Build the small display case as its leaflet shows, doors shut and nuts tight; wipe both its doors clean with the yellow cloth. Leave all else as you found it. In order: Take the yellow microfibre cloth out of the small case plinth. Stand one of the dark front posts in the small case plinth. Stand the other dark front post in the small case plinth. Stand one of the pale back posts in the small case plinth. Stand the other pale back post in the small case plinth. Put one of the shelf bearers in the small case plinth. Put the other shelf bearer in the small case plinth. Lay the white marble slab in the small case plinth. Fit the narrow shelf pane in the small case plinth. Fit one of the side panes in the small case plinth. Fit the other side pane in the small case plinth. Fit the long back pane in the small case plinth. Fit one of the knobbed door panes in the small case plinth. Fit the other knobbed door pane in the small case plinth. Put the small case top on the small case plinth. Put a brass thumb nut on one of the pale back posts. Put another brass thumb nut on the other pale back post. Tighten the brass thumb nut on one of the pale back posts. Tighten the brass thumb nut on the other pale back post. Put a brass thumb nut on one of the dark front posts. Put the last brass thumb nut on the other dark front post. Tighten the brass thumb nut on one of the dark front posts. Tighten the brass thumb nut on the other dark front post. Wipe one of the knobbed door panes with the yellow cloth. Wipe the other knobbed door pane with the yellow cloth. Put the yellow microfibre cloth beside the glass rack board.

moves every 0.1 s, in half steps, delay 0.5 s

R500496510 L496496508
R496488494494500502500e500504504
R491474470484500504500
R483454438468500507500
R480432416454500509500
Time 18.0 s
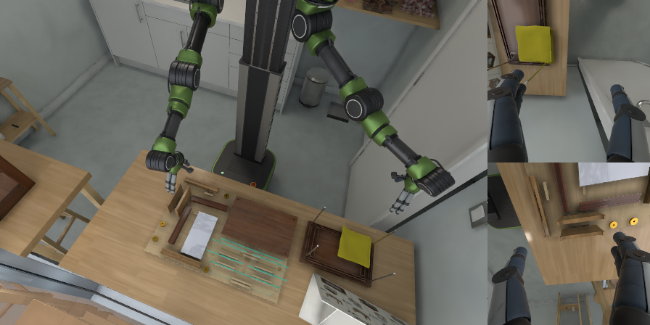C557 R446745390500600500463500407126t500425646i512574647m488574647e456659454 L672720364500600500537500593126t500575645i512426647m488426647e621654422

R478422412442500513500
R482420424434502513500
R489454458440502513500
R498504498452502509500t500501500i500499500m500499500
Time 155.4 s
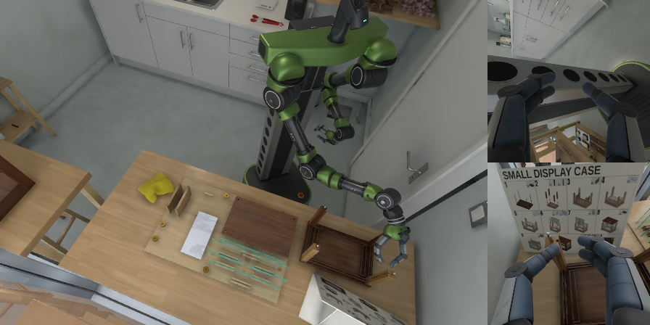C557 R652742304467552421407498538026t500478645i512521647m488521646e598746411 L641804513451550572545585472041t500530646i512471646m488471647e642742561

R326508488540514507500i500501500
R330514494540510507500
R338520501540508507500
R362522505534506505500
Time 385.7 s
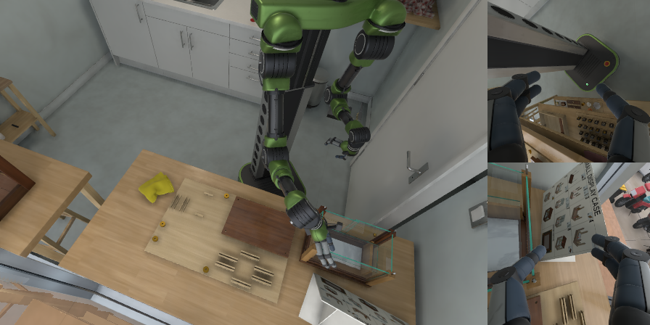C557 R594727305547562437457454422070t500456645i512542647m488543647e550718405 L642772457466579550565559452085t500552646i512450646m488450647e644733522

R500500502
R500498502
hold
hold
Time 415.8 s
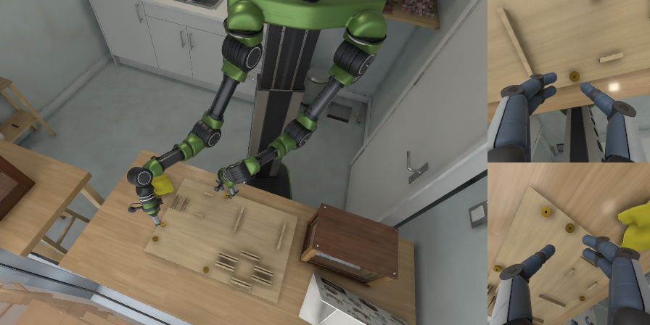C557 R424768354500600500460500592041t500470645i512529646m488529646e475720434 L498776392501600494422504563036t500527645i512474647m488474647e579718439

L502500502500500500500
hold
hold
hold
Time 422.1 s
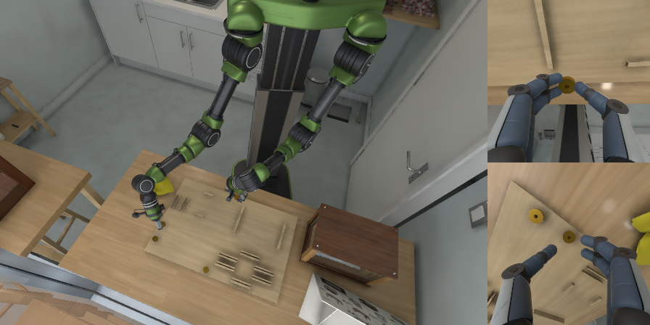C557 R423783354500600500460500592036t500473645i512526647m488526647e475720434 L513776382508600502411506545017t500517645i512482646m488483646e585720436

L650414427500436490500
L651414431498434492500
L653414435496432494500
L655414439494432498500
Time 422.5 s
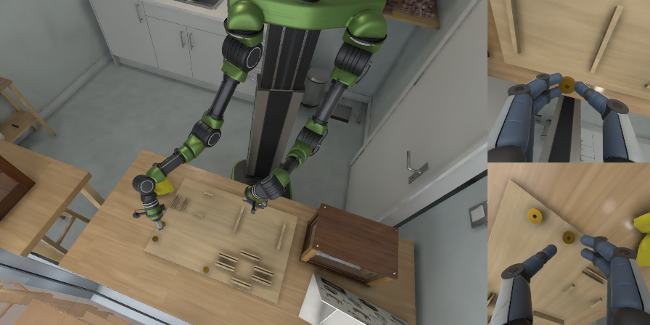C557 R424784354500600500460500592036t500473645i512526646m488526647e475720434 L536764368514599510402512517017t500517645i512482646m488483646e593721432

L659420445492432498500
L665428449492430500500
L671444460492428498500
L679460468492426498500
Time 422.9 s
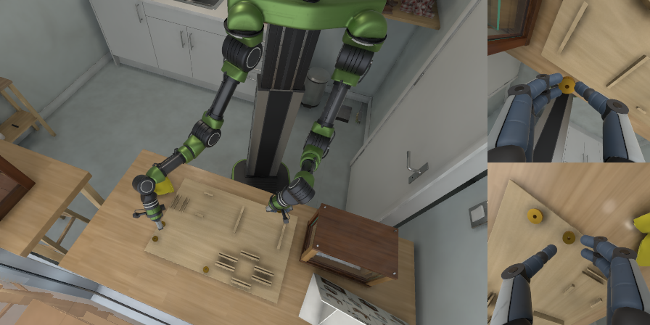C557 R423784354500600500460500592036t500473645i512526646m488526647e475720434 L560751356515598516403518482017t500517645i512482646m488483646e601721427

L683478478492426498500
L686488486490428498500
L686494492488428498500
L686496496486430498500
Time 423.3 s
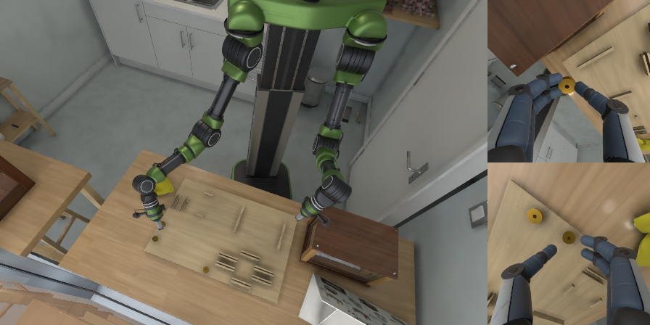C557 R424784354500600500460500592036t500473645i512526646m488526647e475720434 L582739348510598517415517450017t500517645i512482646m488483646e610720422

L684498502484432498500
L680496506484434498500
L664494509484442496500
L638494513486452496500
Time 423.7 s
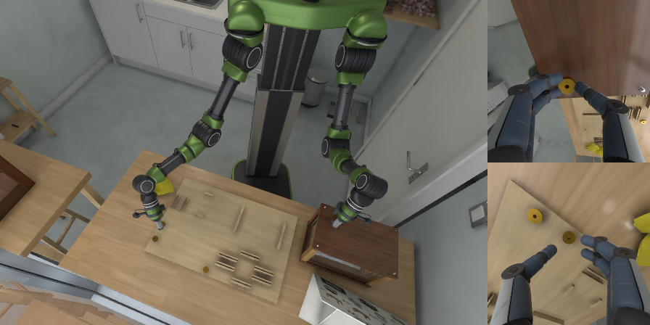C557 R424784354500600500460500592036t500473645i512526646m488526647e475720434 L614733343502599515446514417017t500517645i512482646m488483646e621721422

L598494512488466496500
L556496509
hold
L508498502
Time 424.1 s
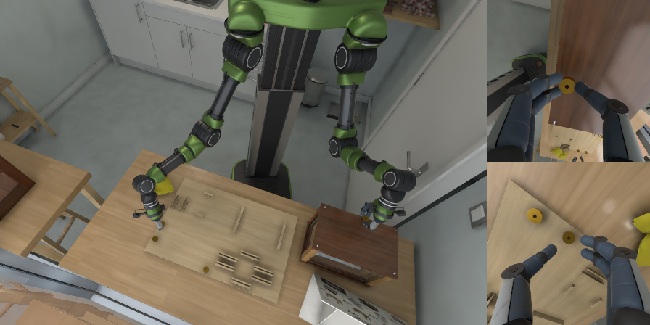C557 R424784354500600500460500592036t500473645i512526646m488526647e475720434 L643732342498600508482507402017t500517645i512482646m488483646e632722426

L502498502500498498500
hold
hold
hold
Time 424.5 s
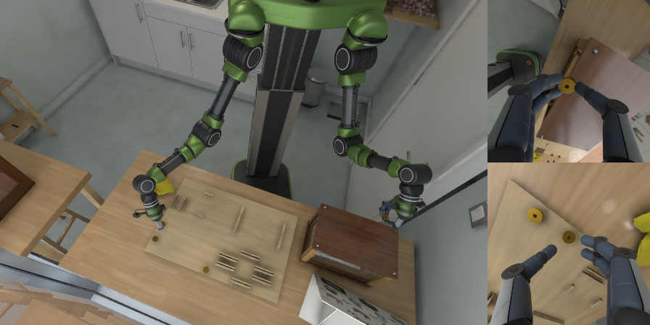C557 R424784354500600500460500592036t500473645i512526646m488526647e475720434 L662732344499600501505501400017t500517645i512482646m488483646e637723429

R502506502
R502516502
R502528500
R504534500
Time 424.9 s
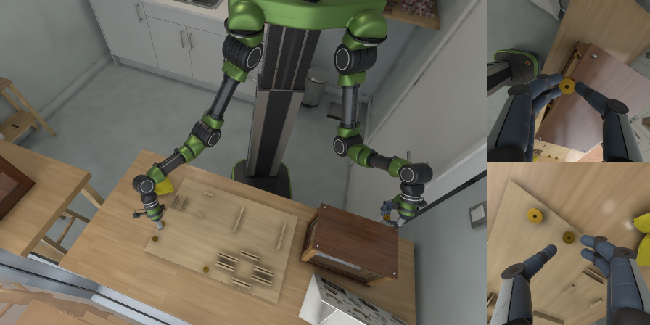C557 R424784354500600500460500592036t500473645i512526646m488526647e475720434 L662731344500600500506500400017t500517645i512482646m488483646e637723429

R502538500
R502540500
R502536502
R502528502
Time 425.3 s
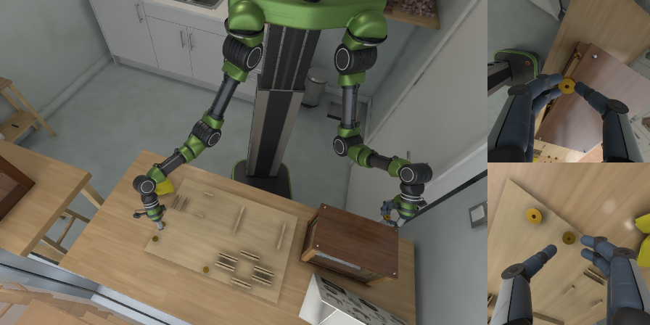C557 R424785354500600500460500592036t500473645i512526646m488526647e474720434 L662731344500600500506500400017t500517645i512482646m488483646e637723429

R502518502
hold
hold
Rt500504500i500496500m500496500
